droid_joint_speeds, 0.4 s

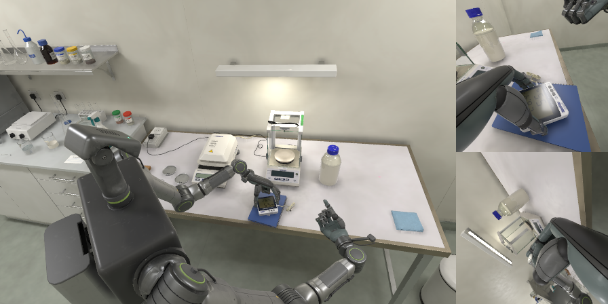R joints 36 12 52 103 -69 71, 770 -90 219, 11 82 57, 39 49 -78, 0, tips 25 52 95, 21 57 148, 7 52 89, -12 47 79, -26 46 71. L joints 22 13 82 46 -73 -13, 663 186 35, -15 -38 -91, -91 42 -2, 94, tips 17 3 149, 28 -108 150, 7 -109 150, -12 -52 66, -26 -50 60. Torso joints 832. Camera 97 -596 1178, 34 70 -63, 85 -51 -11

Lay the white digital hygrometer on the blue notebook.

[0.00, 0.00, 0.00, 0.00, 0.00, 0.00, 1.00, 0.000, 0.000, 0.000, 0.000, 0.000, 0.000, 0.000, 0.000, 0.000, 0.000, 0.000, 0.000, 0.000, 0.000, 0.000, 0.00, 0.00, 0.00, 0.00, 0.00, 0.00, 0.16, -0.004, 0.066, -0.004, 0.004, -0.046, 0.000, 0.000, -0.035, 0.003, 0.000, 0.000, 0.000, 0.000, 0.000, 0.000, 0.000]
